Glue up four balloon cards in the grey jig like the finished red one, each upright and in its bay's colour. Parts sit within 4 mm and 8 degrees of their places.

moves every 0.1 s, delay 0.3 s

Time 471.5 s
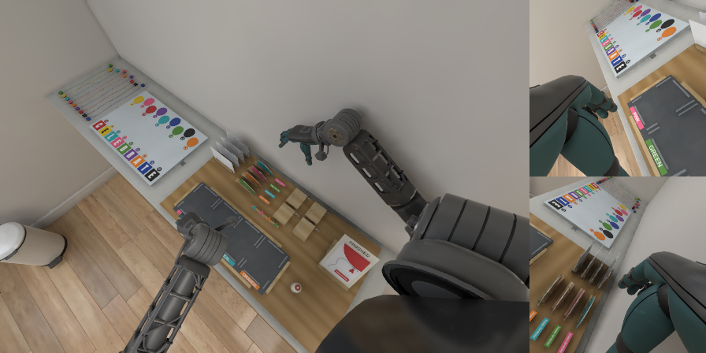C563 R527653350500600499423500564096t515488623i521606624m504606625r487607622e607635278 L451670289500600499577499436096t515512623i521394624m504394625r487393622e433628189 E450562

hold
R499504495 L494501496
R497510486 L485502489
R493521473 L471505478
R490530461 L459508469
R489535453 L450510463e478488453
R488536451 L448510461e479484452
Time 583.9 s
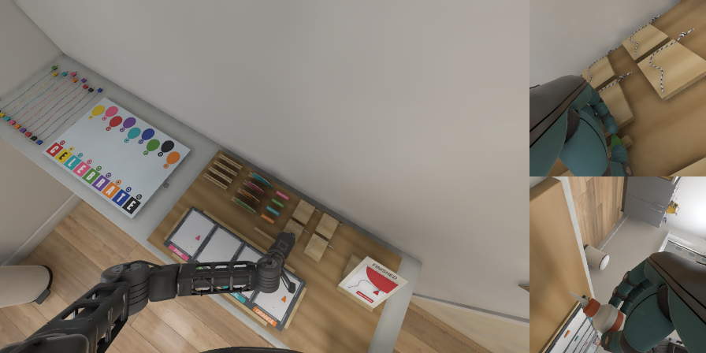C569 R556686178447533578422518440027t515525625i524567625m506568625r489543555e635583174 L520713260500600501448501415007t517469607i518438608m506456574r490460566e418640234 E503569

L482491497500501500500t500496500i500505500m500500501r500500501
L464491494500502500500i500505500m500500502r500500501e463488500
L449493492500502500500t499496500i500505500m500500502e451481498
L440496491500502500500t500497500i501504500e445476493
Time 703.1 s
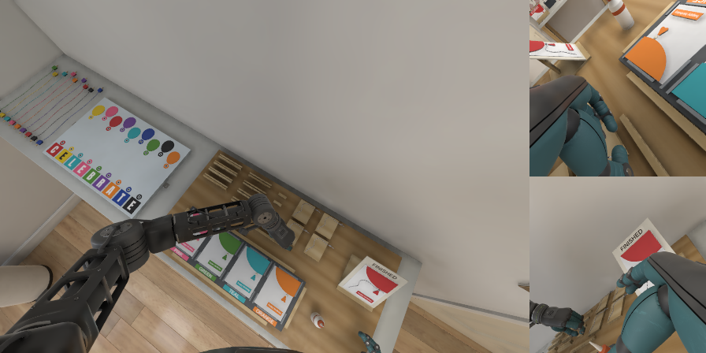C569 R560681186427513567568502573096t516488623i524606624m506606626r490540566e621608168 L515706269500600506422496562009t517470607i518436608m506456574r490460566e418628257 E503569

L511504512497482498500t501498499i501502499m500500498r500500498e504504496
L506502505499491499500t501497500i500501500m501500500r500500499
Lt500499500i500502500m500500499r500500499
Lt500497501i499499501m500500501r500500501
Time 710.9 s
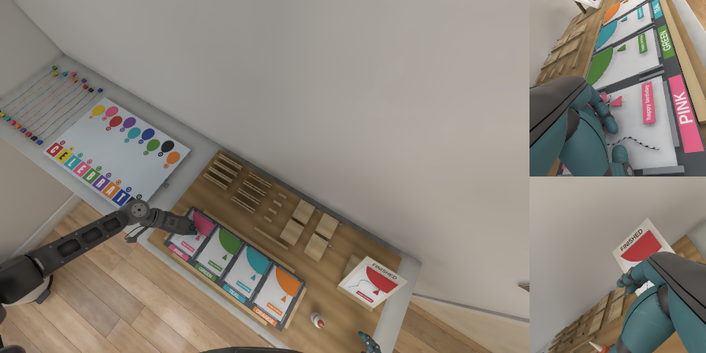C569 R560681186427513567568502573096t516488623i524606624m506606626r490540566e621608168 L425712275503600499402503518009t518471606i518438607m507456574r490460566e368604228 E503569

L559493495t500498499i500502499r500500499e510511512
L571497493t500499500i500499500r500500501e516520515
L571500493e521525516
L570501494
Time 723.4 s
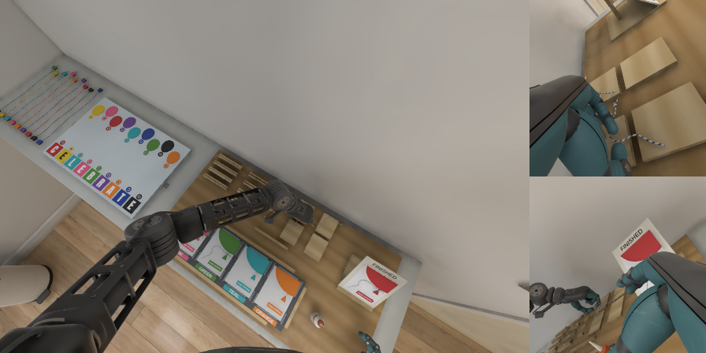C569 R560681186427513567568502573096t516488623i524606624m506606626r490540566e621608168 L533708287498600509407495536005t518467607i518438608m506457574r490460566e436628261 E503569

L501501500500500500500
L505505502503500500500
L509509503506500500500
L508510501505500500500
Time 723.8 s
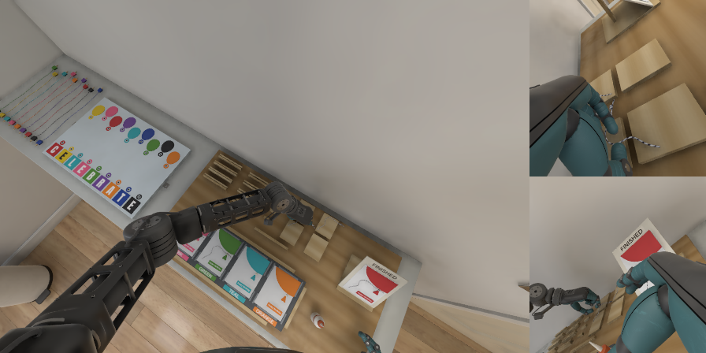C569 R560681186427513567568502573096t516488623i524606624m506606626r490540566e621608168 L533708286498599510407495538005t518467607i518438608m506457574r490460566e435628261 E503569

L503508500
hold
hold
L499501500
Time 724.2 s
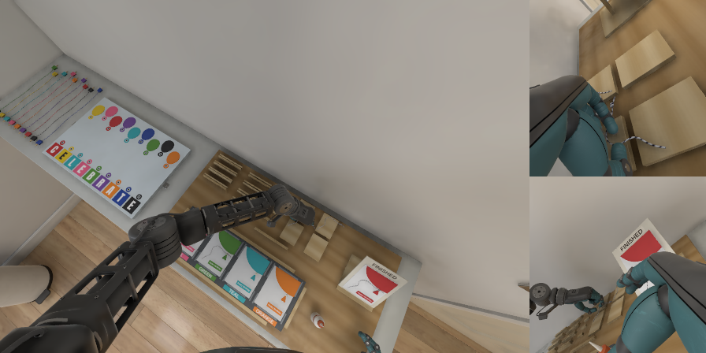C569 R560681186427513567568502573096t516488623i524606624m506606626r490540566e621608168 L535711287498599515407492537005t518467607i518438608m506457574r490460566e438628260 E503569

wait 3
Lt500495500i501505501
hold
Li501505500
Lt500503500i500505500
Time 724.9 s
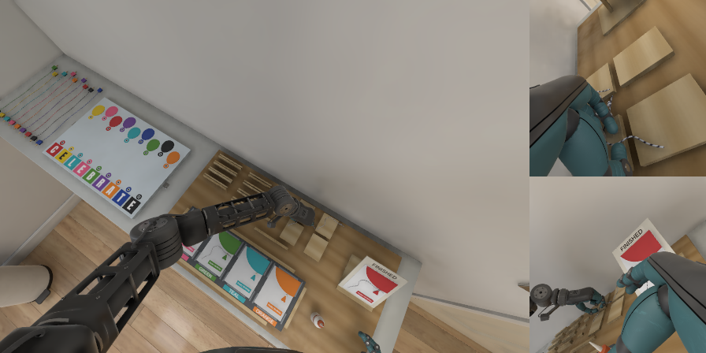C569 R560681186427513567568502573096t516488623i524606624m506606626r490540566e621608168 L535712287498599516407493537005t518467607i518438608m506457574r490460566e438629259 E503569

Li500505500
Li500505500
Lt500498499i500501499
Lt501494498i501503498m500500497r500500497
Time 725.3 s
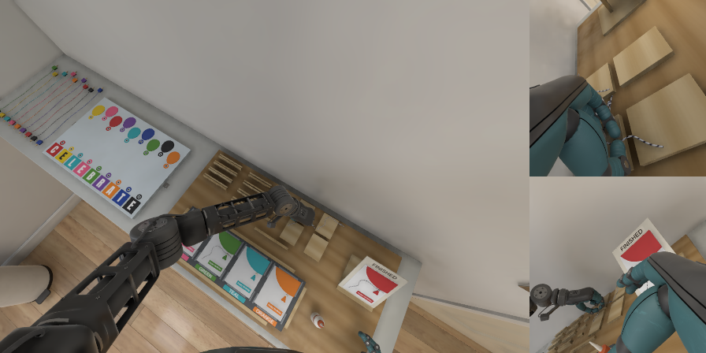C569 R560681186427513567568502573096t516488623i524606624m506606626r490540566e621608168 L535712287498599516407492537000t517465607i519445608m506457574r490460566e438629259 E503569

Lt501494498
Lt500496498m500500497r500500497
Lt500497499m500500497r500500497
Li500502499m500500497
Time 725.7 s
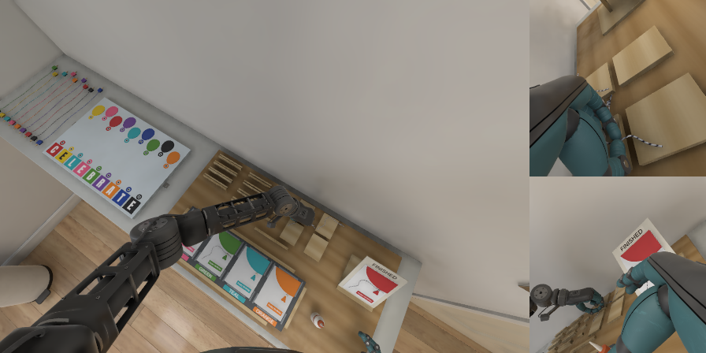C569 R560681186427513567568502573096t516488623i524606624m506606626r490540566e621608168 L535712287498599516408492537000t518463605i520449606m506457572r490460564e438629259 E503569

Lm500500497r500500497
L500493499m500500497r500499498
L498482498r500499498
L487477490499498499500i500502499m500499498r500499499
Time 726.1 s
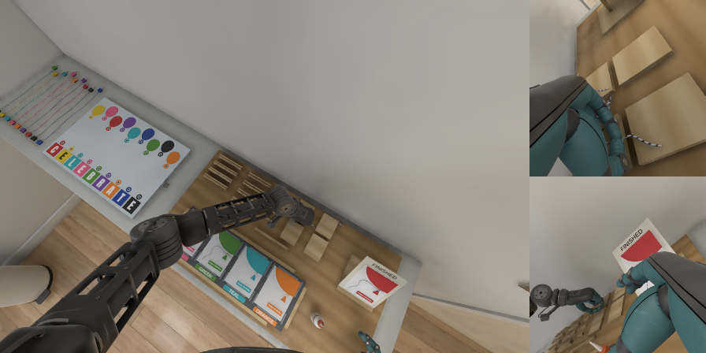C569 R560681186427513567568502573096t516488623i524606624m506606626r490540566e621608168 L535712287498599516408492537000t518462605i520449607m506456568r490460561e438629259 E503569

L468480475497496499500t500498500
L452490462496495499500
L447498458495495499500m500500501r500500501e439499479
L447504457495495499500e442496476
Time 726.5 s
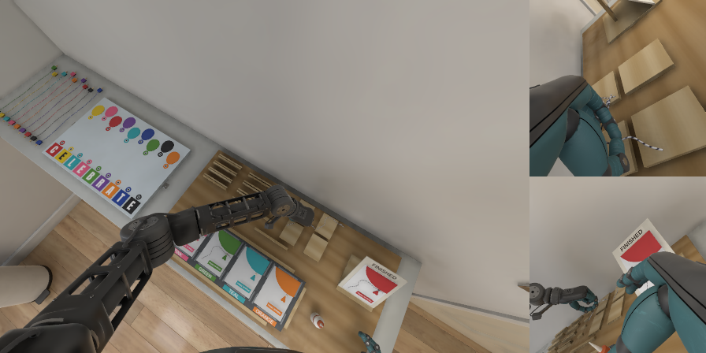C569 R560681186427513567568502573096t516488623i524606624m506606626r490540566e621608168 L532706284499599515407493536000t518462605i519449607m506456566r490458558e433628260 E503569

L447506457495495499500
L447506457495495498500m500500501
L448506458495495498500
L449506459495495499500
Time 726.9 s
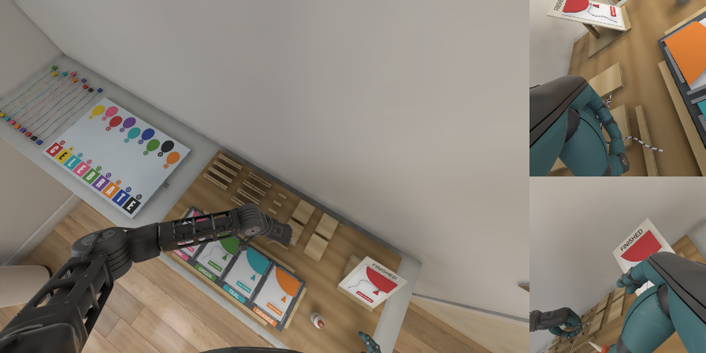C569 R560681186427513567568502573096t516488623i524606624m506606626r490540566e621608168 L510705267499600509404497529000t518462606i519449607m507456566r490458559e409628252 E503569

L452506461495495499500r500500501
L460506467496496499500
L471506477497497499500
L483505487
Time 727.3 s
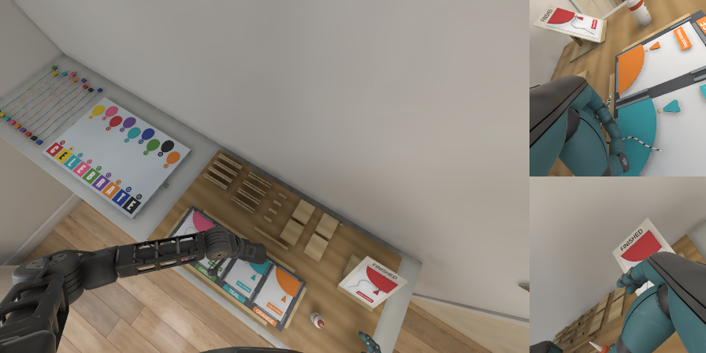C569 R560680186427513567568502573096t516488623i524606624m506606626r490540566e621608168 L489707250501600502402500522000t518462606i519449607m507456567r490458559e388623240 E503569

L493503495
hold
hold
hold
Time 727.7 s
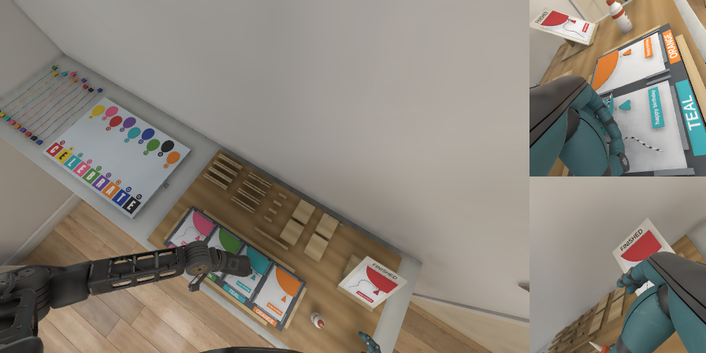C569 R560680186427513567568502573096t516488623i524606624m506606626r490540566e621608168 L478709242502600499402502518000t518462606i519449607m507456567r490458560e378617232 E503569

L501505500
L501509500
L501510500
L500507500
hold
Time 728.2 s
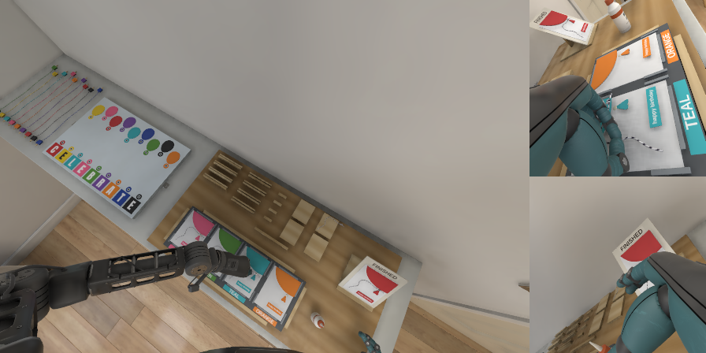C569 R560681186427513567568502573096t516488623i524606624m506606626r490540566e621608168 L478710241502600499402502518000t518462606i519449607m507456567r490458560e379617232 E503569

hold
L498500499500498500500
L497499498500496500500
L497500498
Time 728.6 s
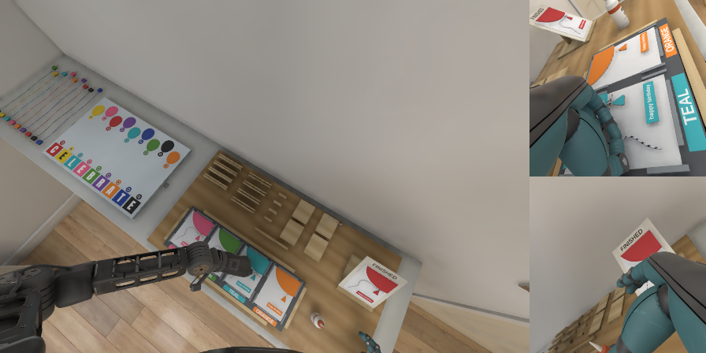C569 R560681186427513567568502573096t516488623i524606624m506606626r490540566e621608168 L479712241502600499402502518000t517462606i519449607m507456567r490458560e380618232 E503569

L499502499t501499500m500500501
L500502500500499500500
hold
Lt500499500
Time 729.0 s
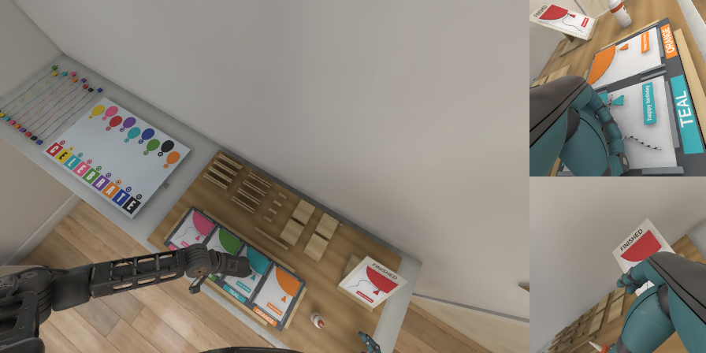C569 R560681186427513567568502573096t516488623i524606624m506606626r490540566e621608168 L478712241502600499401502515000t517461606i519449607m507456567r490458560e379618231 E503569

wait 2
Lt500499500i500501500
Lt500501500i500499500
Lt500504500i499497500
Lt500506501i499494500
Lt500508501i498489501m500500502r500501503
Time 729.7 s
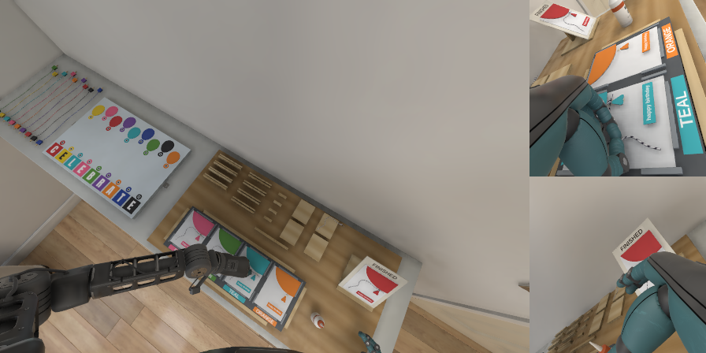C569 R560681186427513567568502573096t516488623i524606624m506606626r490540566e621608168 L478712241502600499401503514000t517462606i519449607m507456567r490458560e379618230 E503569

Lt500508501i498488501r500501504
Lt501507502i499491501m500500502r500501504
Lt500506502i499494501m500500502r500500503
Lt500502501i500499500m500501505r500500502
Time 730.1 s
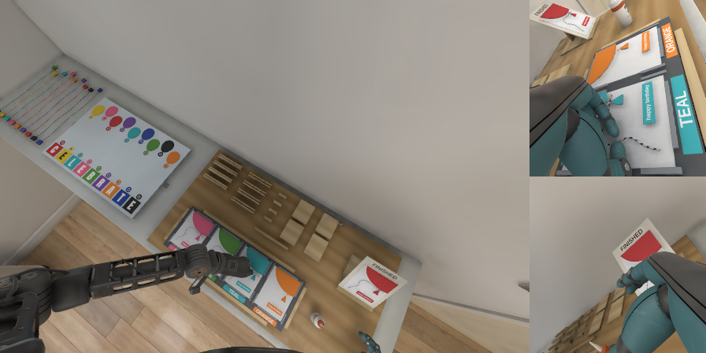C569 R560680186427513567568502573096t516488623i524606624m506606626r490540566e621608168 L478712241502600499401502514005t517468605i518441607m507456569r490459562e379618230 E503569

Lt500498500i500504500m500501502r500500499
Lm500500498r500500497
L500501500m500500497
L500499500t500499500m500500497r500500497
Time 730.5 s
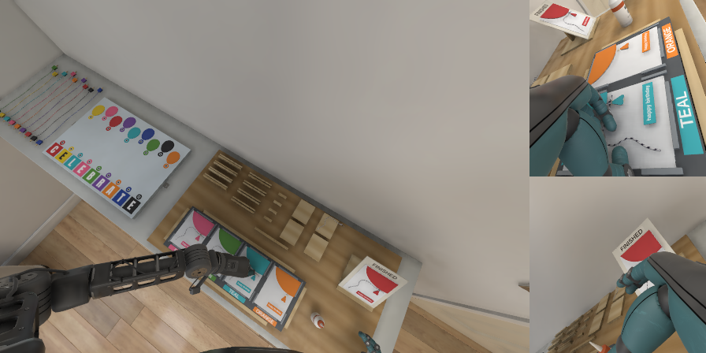C569 R560681186427513567568502573096t516488623i524606624m506606626r490540566e621608168 L478712241502600499401502514011t517472606i518435607m507457573r490459566e379618230 E503569

L501496501t500499500i500501500m500500498r500499498
L506491503t500498500
L515487508i500502500m500500499
L534488518500501500500t500500501i500499501m499500506r500501505
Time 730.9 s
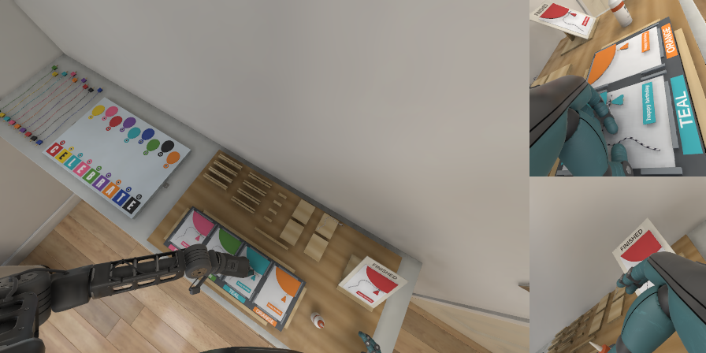C569 R560681186427513567568502573096t516488623i524606624m506606626r490540566e621608168 L478712241502600499401502514007t518469606i518438607m507456569r490459562e379618230 E503569

L551493527t500500501
L561497533500501500500
L562499533
L561500533500501500500
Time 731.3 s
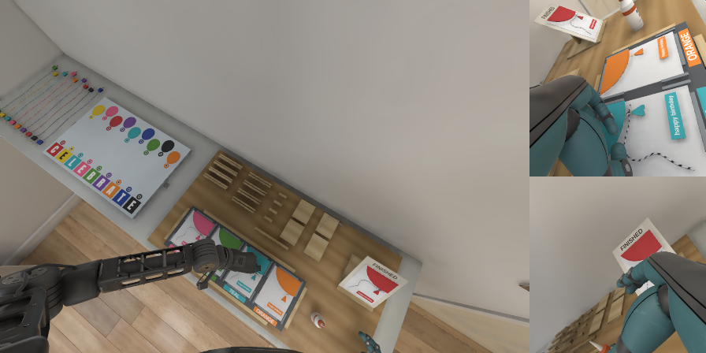C569 R560681186427513567568502573096t516488623i524606624m506606626r490540566e621608168 L487708246502600499401502515005t518468606i518439608m506457572r490459564e382620233 E503569

L562501533
L561501533
L561501532500501500500
L561501532
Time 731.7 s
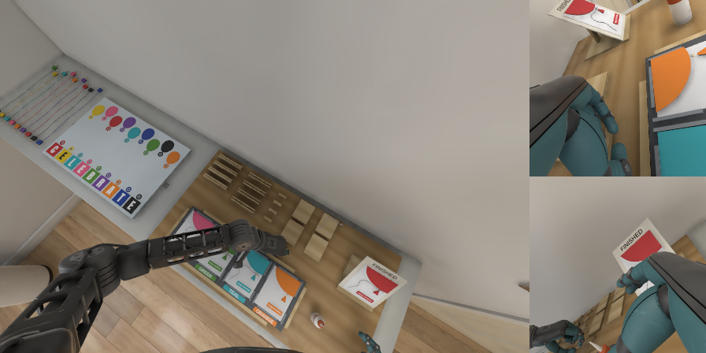C569 R560680186427513568568502573096t516488623i524606624m506606626r490540566e621608168 L512708259502600498401502516006t517468607i518438608m506457574r490460566e403630243 E503569

L561501532
L558501531e567489515
L553502528501501500500e565481517
L540501522e553478515
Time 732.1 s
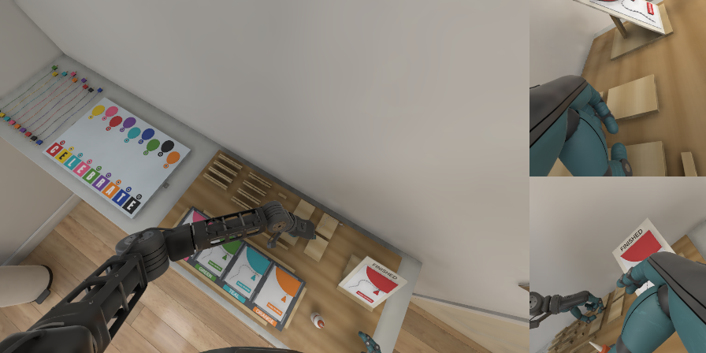C569 R560680186427513568568502573096t516488623i524606624m506606626r490540566e621608168 L537708272502600498402502517006t517468607i518438608m506457574r490460566e429633252 E503569

L527501516e538482510
L512501508e519490504
L504501503e507497501
hold
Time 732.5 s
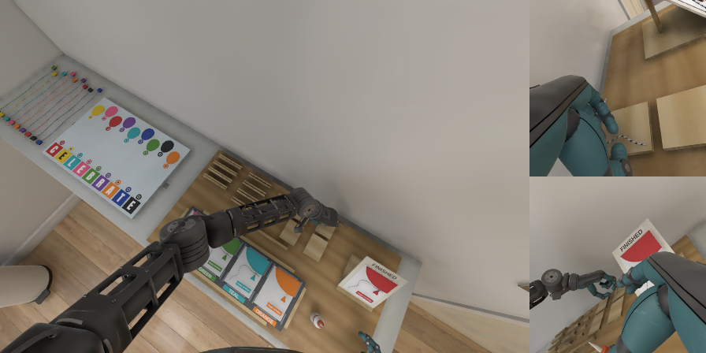C569 R560680186427513567568502573096t516488623i524606624m506606626r490540566e621608168 L557709282502600498402502519006t517468607i518438608m506457574r490460566e455627259 E503569

hold
L504506502
L508512503
L508512502
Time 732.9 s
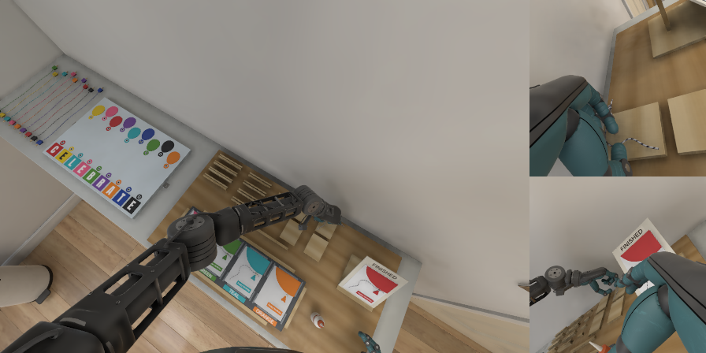C569 R560681186427513567568502573096t516488623i524606624m506606626r490540566e621608168 L559709283502600499402502518006t517468607i518438608m506457574r490460566e460624259 E503569

L503508500
L499504501
hold
hold
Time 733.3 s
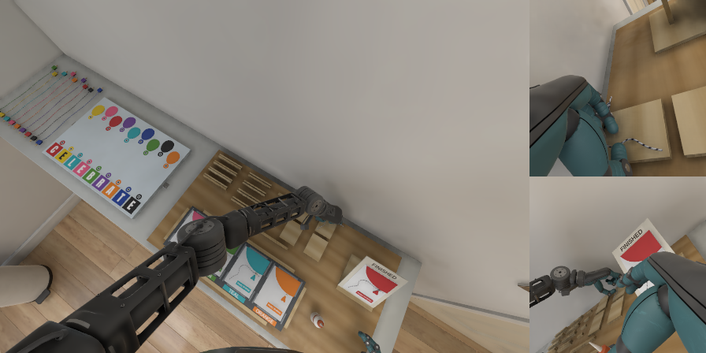C569 R560681186427513567568502573096t516488623i524606624m506606626r490540566e621608168 L562713284502600499402502518005t517468606i518438608m506457574r490460566e466624257 E503569

Lt500495500i500505500
hold
L498502500
L498502499500500500500i501504501
Li501504501
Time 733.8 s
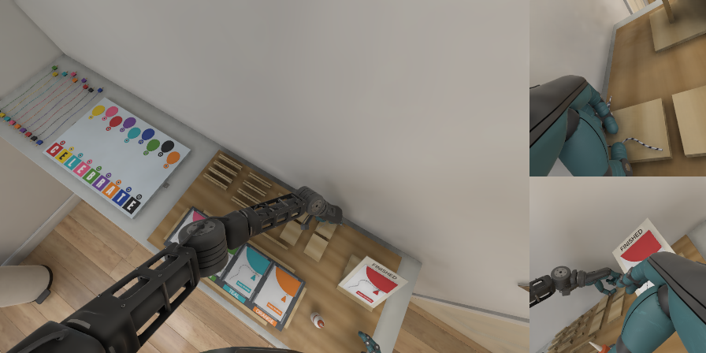C569 R560681186427513567568502573096t516488623i524606624m506606626r490540566e621608168 L562713284502600499402502518004t518466606i518439607m506457574r490460566e467624257 E503569

Lt500499500i500504500
L498502500t500498500i500505500
Lt500497500
Lt500497500
